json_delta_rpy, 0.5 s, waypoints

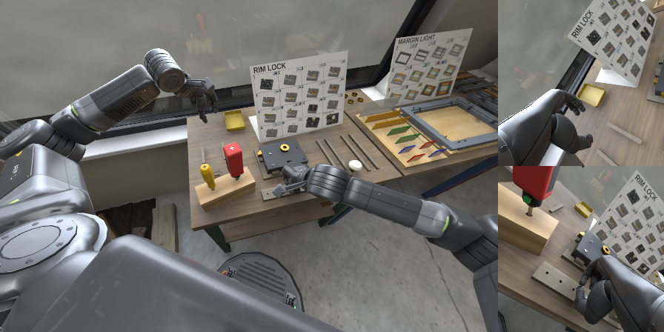R 402 13 39, 0 0 -100, 83 56 0, 0, tips 18 36 106, 19 55 107, 6 45 64, -10 42 57, -22 42 52. L 516 355 173, 0 0 -100, -100 -1 0, 46, tips 15 -17 124, 23 -77 125, 6 -77 126, -10 -40 66, -22 -39 59. Base. Head 21 51. Camera 97 29 557, 53 23 -81, 36 -93 -2

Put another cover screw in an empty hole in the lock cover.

{"right": {"position": {"x": 72.1, "y": 1.9, "z": 68.7}, "rotation": {"roll": -1.1, "pitch": 2.6, "yaw": 0.4}, "thumb": {"thumb_x": -0.1, "thumb_y": 2.5, "thumb_z": -1.4}, "index": {"index_x": 0.2, "index_y": -2.4, "index_z": -1.4}, "middle": {"middle_x": 0.0, "middle_y": -0.3, "middle_z": 0.7}, "ring": {"ring_x": -0.2, "ring_y": 0.3, "ring_z": -0.3}, "little": {"little_x": 0.6, "little_y": -0.9, "little_z": 0.7}}, "left": {"position": {"x": -0.1, "y": -0.2, "z": 0.0}, "grip": 0.48, "thumb": {"thumb_x": 0.0, "thumb_y": -0.2, "thumb_z": 0.0}, "index": {"index_x": 0.0, "index_y": -0.1, "index_z": 0.0}, "middle": {"middle_x": 0.0, "middle_y": 0.1, "middle_z": 0.0}, "ring": {"ring_x": 0.0, "ring_y": 0.0, "ring_z": 0.2}, "little": {"little_x": 0.7, "little_y": -0.4, "little_z": -0.6}}, "base": {"forward": 0.0, "left": 0.2, "turn_left": 0.0}}
